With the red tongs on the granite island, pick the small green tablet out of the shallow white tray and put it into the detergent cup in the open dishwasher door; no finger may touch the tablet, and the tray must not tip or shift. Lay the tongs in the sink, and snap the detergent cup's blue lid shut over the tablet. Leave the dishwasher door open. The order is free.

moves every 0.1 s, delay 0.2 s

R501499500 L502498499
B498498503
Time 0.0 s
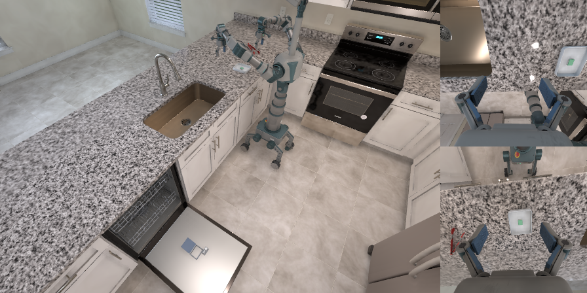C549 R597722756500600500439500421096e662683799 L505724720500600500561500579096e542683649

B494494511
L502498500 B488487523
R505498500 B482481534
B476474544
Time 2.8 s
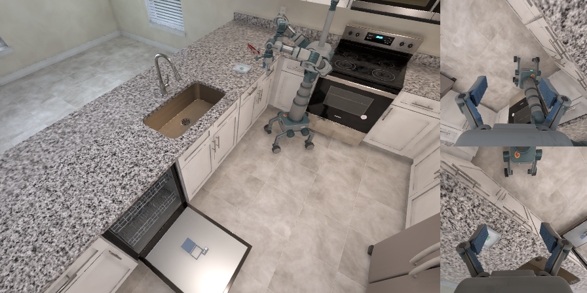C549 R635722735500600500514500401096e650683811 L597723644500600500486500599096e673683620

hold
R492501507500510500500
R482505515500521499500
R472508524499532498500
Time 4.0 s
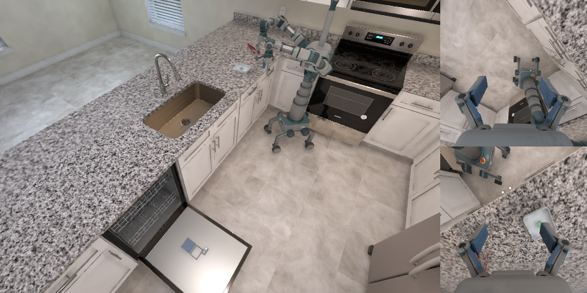C549 R603733765503600492409500459096e654691827 L596723644500600500486500599096e673683620

R474510557498546501500
R477510559498546501500
R481510560498545502500
R485510561498545503500e514509517
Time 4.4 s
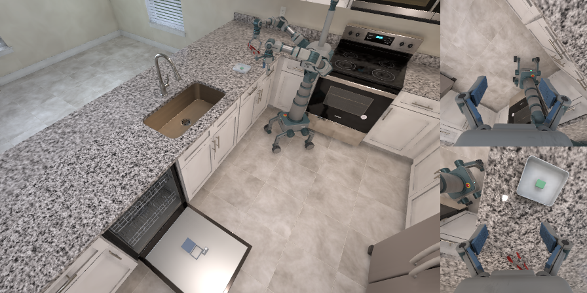C549 R591739790497599488404501529096e659697836 L596723644500600500486500599096e673683620

R488510562499544503500
R491509563500543503500
R494509562500542503500
R498509562500541503500
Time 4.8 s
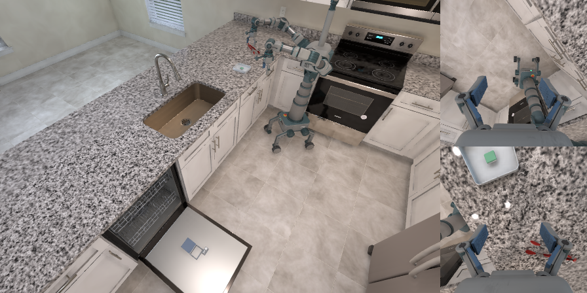C549 R584744817487599490444500583096e666702845 L596723644500600500486500599096e673683620

R502508562500540503500
R505507563501540503500
R508508563502539503500
R512508562502539503500e508516508
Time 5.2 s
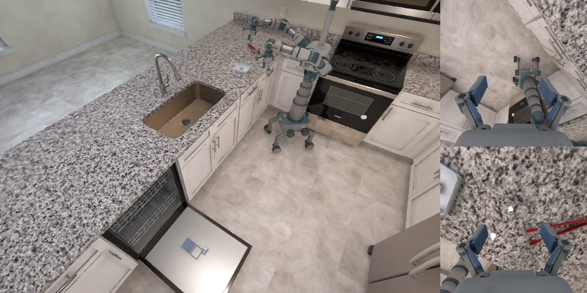C549 R583749845480598500503501600096e672708851 L596723644500600500486500599096e673683620

R514508561502538503500
R518508561502538503500
R520507560503537502500
R521506556503534502500
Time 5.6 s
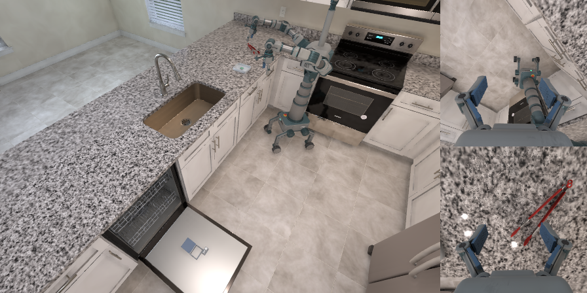C549 R588754873481597513558500581096e677714855 L596723644500600500486500599096e673683620

R520505549503531502500
R516503538502524501500
R510500525502516500500
R505498511502508500500
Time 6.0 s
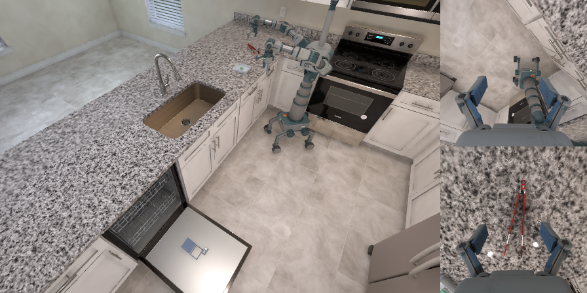C549 R597758897488597523590500543096e678717856 L596723644500600500486500599096e673683620

hold
hold
hold
hold
